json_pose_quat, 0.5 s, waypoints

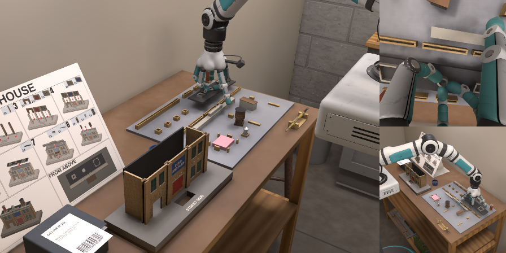R 659 -274 41, 0 0 -100, 69 72 0, 13, tips 0 -15 132, 102 -33 139, 9 12 132, -8 12 132, -99 -32 140. Base. Camera -16 952 690, 45 -74 -49, -84 -54 4
{"arm": {"position": [0.659, -0.274, 0.041], "rotation": [0.002, -0.375, -0.927, -0.002], "gripper": 0.013, "thumb": [0.000, -0.015, 0.132], "index": [0.102, -0.033, 0.139], "middle": [0.009, 0.012, 0.132], "ring": [-0.008, 0.012, 0.132], "little": [-0.099, -0.032, 0.140]}, "base": [0.000, 0.000, 0.000]}

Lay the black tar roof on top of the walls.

{"arm": {"position": [0.655, -0.265, 0.048], "gripper": 0.000, "thumb": [0.000, -0.007, 0.126], "index": [0.095, -0.031, 0.143], "middle": [0.004, 0.004, 0.126], "ring": [-0.004, 0.005, 0.126], "little": [-0.089, -0.029, 0.145]}}
